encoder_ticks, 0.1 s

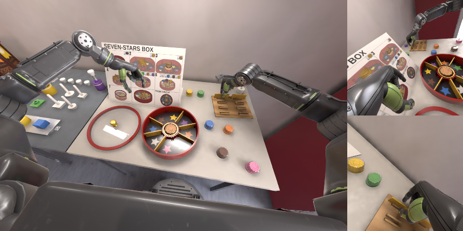R joints 81 41 -87 82 58 -58 45, 629 -217 45, 0 -1 -100, 100 6 0, 7, tips 15 31 124, 15 63 126, 6 43 74, -10 40 66, -21 39 60. L joints 83 58 -73 87 117 -71 -19, 495 224 159, -26 -23 -94, -63 78 -1, 33, tips 15 -14 124, 15 -80 125, 6 -43 74, -10 -40 66, -22 -39 60. Torso joints 367. Base. Camera 97 9 507, 59 7 -80, 11 -99 0
2966,2515,1060,2978,2704,1388,2563,7,15,31,124,15,63,126,6,43,74,-10,40,66,-21,39,60,2990,2704,1212,3036,3375,1235,1837,33,15,-14,124,15,-80,125,6,-43,74,-10,-40,66,-22,-39,60,367,0,0,2048

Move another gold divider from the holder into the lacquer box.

2956,2515,1060,2975,2697,1398,2567,1,15,34,124,15,57,126,6,43,74,-10,40,66,-21,39,59,2990,2704,1212,3036,3375,1235,1837,33,15,-13,124,15,-80,125,6,-43,73,-10,-40,65,-22,-39,60,367,0,0,2048
